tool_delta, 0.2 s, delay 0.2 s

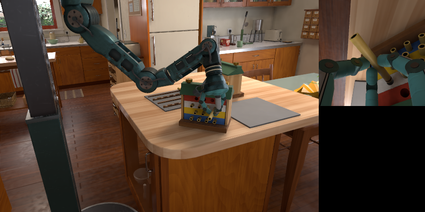R 205 358 827, 8 98 17, -8 -16 98, 11, tips 0 -12 148, 16 9 151, -10 6 148. Base. Camera 1377, -1 37 93, 100 3 0

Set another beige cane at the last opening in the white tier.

R499501502500500500489t500503498i486493493m506497496
